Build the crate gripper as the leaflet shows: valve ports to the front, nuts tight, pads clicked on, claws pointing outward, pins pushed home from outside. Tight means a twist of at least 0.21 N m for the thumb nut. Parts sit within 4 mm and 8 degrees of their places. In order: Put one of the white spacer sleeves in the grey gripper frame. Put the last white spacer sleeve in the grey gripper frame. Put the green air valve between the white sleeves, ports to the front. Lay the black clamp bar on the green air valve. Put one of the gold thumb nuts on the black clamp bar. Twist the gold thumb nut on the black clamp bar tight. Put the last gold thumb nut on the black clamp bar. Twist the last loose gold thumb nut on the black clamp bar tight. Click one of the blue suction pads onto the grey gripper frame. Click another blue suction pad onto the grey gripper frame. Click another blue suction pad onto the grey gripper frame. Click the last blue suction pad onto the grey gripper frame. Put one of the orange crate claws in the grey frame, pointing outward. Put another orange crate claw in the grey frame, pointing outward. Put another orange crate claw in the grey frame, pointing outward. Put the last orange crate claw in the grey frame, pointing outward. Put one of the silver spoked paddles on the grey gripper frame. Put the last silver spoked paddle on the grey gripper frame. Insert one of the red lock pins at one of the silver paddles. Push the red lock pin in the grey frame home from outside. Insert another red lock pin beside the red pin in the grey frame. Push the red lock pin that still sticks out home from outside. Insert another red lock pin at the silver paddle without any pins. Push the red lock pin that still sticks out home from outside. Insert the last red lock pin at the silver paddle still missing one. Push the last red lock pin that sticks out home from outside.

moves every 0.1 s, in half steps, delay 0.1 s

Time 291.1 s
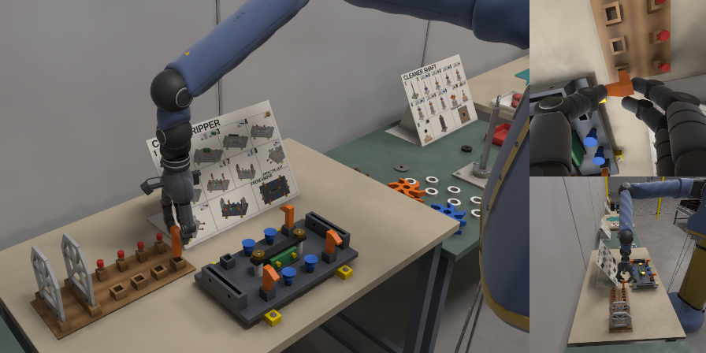C530 R452700526500600501456499590025t500474676i515527679m485516676e529558579

R507448496500518500500i500487496
R511448496500538500500t500507498m500502500e513484514
R517464494500556500500i500488496e510496510
R519478494500566500500i500487496
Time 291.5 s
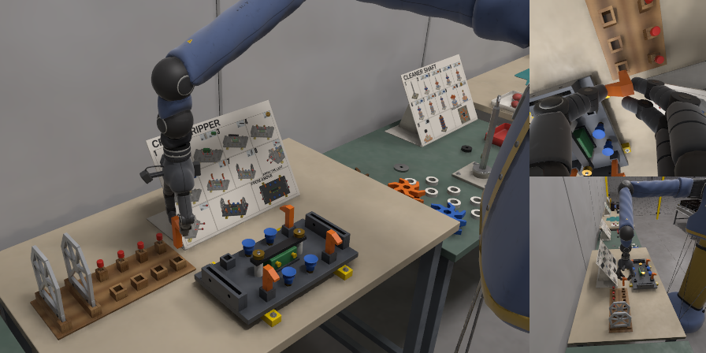C530 R453692526500600501469499595025t500474676i515527679m485517676e531554581

R519486494500570500500i500486496
R519492494500570500500t500508498
R519492492500568500500
R521492492500568500500
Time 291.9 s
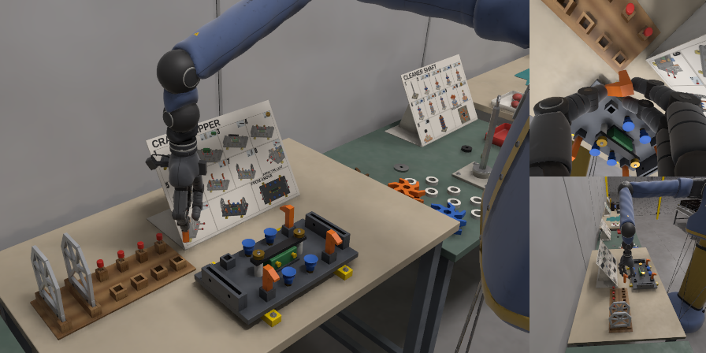C530 R457689525500600501519499598026t500474677i515527679m485518676e534557584

R519490492500568500500
R519490494500568500500
R519492492500568500500e508516509
R521492494500568500500e508512509
